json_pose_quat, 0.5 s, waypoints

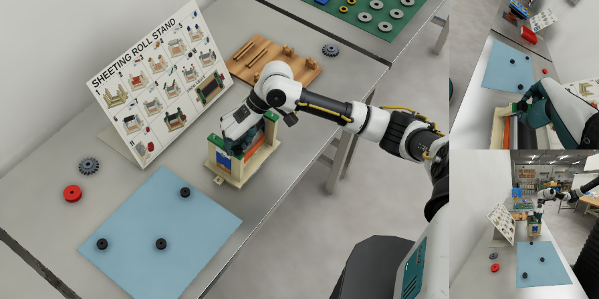R 449 -381 149, 0 0 -100, 71 70 0, 8, tips 14 32 123, 16 67 125, 7 43 65, -10 41 58, -21 40 53. Base. Camera 246 351 1233, 18 -54 -82, -95 -31 0
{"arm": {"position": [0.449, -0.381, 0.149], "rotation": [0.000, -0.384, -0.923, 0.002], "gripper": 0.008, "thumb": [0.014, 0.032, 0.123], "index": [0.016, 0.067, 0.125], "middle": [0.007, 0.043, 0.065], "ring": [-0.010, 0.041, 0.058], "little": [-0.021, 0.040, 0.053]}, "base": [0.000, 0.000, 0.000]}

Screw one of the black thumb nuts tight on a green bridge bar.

{"arm": {"position": [0.449, -0.380, 0.150], "rotation": [-0.002, -0.775, -0.632, 0.000], "gripper": 0.000, "thumb": [0.018, 0.050, 0.117], "index": [0.018, 0.047, 0.119], "middle": [0.007, 0.044, 0.063], "ring": [-0.011, 0.041, 0.057], "little": [-0.021, 0.041, 0.051]}}
